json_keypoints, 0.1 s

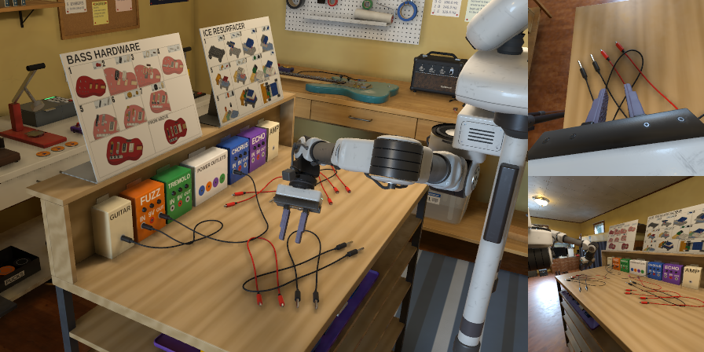R 552 252 949, -10 60 -79, 98 18 1, 30. Base. Camera 67 1304 1600, 43 -81 -39, -87 -48 3
{"arm": {"points": [563.8, 179.2, 1043.5, 527.2, 247.2, 948.4, 576.3, 256.1, 948.9]}, "base": [0.0, 0.0, 0.000]}

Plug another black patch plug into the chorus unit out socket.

{"arm": {"points": [538.5, 227.2, 1031.9, 487.3, 286.2, 937.4, 533.4, 305.5, 937.7]}, "base": [0.1, 0.0, 0.000]}
